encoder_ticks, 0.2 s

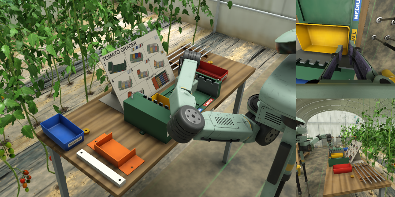R joints -70 109 69 130 68 90 23, 584 -7 108, 11 0 -99, -99 -4 -11, 17. Torso joints 607. Base. Camera -1 949 957, 51 -62 -59, -77 -63 0
1257,3292,2831,3522,2817,3075,2313,17,607,0,0,2048

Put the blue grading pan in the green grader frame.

1234,3287,2774,3471,2819,3122,2294,17,606,0,0,2048
